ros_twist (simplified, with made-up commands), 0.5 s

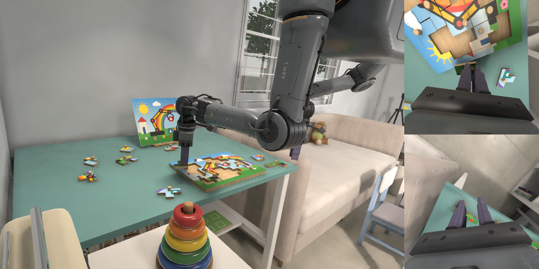R 290 -136 72, 0 0 -100, -81 59 0, 28. L 376 354 71, 0 0 -100, -92 39 0, 11. Base. Camera -358 683 408, 85 -46 -27, -45 -89 8

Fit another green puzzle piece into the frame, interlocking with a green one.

right_twist: {linear: {x: 0.000, y: 0.000, z: 0.000}, angular: {x: 0.00, y: 0.00, z: 0.00}}
right_gripper: {position: 0.028}
left_twist: {linear: {x: -0.092, y: -0.055, z: -0.001}, angular: {x: 0.01, y: -0.01, z: -1.34}}
left_gripper: {position: 0.000}
cmd_vel: {linear: {x: 0.000, y: 0.000}, angular: {z: 0.000}}
